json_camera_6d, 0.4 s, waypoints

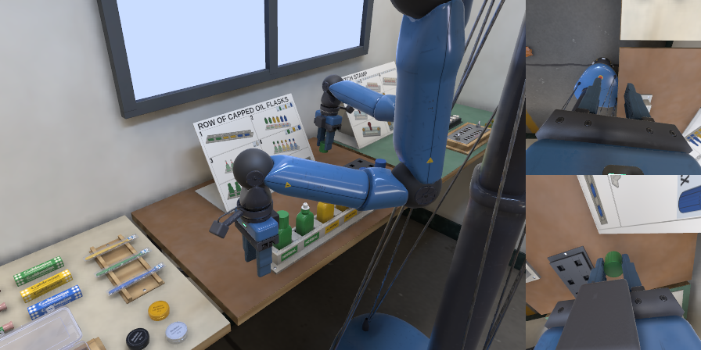R 229 -113 1457, -6 88 46, -56 -42 72, 32. L -11 183 821, 3 87 49, -51 -41 75, 43. Base. Camera 710, -2 -87 -49
{"right": {"position": [0.229, -0.113, 1.457], "rotation": [-0.829, 0.212, -0.518, -0.556, -0.418, 0.718], "gripper": 0.032}, "left": {"position": [-0.011, 0.183, 0.821], "rotation": [-0.860, 0.271, -0.433, -0.510, -0.413, 0.754], "gripper": 0.043}, "base": [0.000, 0.000, 0.000]}

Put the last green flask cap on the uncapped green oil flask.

{"right": {"position": [0.212, -0.093, 1.344], "rotation": [-0.338, 0.413, -0.846, -0.939, -0.210, 0.273], "gripper": 0.023}, "left": {"position": [-0.011, 0.183, 0.820], "rotation": [-0.860, 0.271, -0.433, -0.510, -0.414, 0.754], "gripper": 0.043}, "base": [0.000, 0.000, 0.001]}
